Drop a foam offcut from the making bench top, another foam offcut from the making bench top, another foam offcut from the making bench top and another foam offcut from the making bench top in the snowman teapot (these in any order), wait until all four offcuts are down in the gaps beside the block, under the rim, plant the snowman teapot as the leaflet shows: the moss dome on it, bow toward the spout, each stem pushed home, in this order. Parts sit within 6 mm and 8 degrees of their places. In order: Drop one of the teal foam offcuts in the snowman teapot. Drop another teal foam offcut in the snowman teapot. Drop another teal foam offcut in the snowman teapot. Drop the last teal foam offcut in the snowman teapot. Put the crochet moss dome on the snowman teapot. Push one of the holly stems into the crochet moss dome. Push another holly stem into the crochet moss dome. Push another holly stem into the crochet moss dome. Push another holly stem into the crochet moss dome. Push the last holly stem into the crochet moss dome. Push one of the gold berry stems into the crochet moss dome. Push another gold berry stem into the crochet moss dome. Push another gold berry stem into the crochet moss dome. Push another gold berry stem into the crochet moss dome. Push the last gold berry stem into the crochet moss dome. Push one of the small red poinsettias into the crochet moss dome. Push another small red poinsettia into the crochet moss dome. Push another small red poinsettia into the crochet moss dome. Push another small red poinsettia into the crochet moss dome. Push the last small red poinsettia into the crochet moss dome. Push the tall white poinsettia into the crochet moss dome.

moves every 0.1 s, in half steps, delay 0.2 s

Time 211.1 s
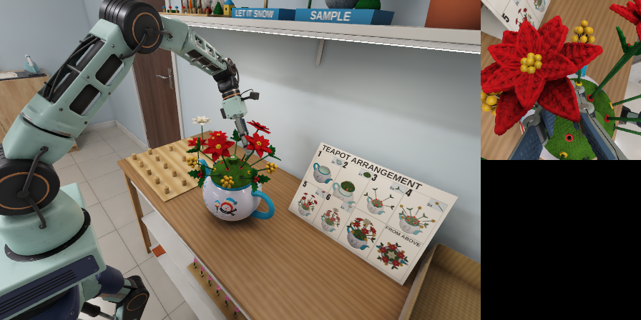C532 R511599430534585460478466408017e445505389

R484466516
R476454523
R462444530500496500500
R445442536500492500500
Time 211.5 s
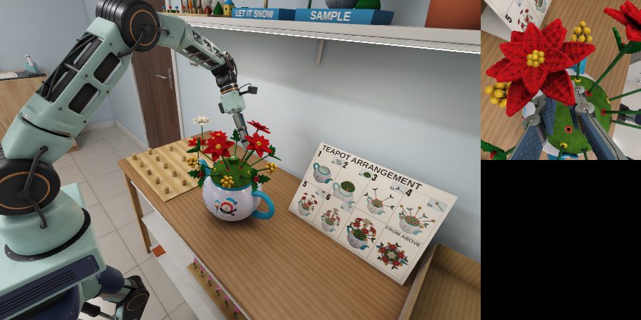C532 R509593433534585461478466408017e444504389

R420450538497488499500
R403466538497484499500
R388488539500482500500
R380508537500482500500e457478498
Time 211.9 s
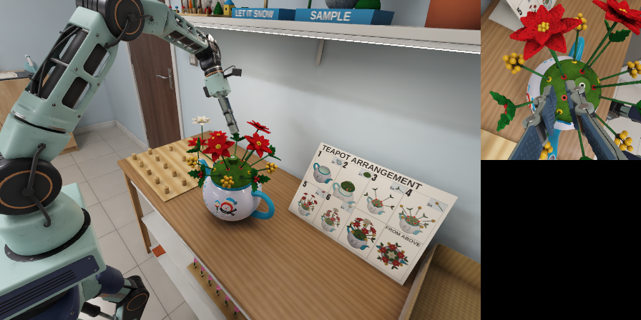C532 R494582441537585463485466407017e436499390

R376526534500482500500e461486505
R378540534502482499500e462494511
R383556536504484499500e464502519
R390568538506484498500e467510528
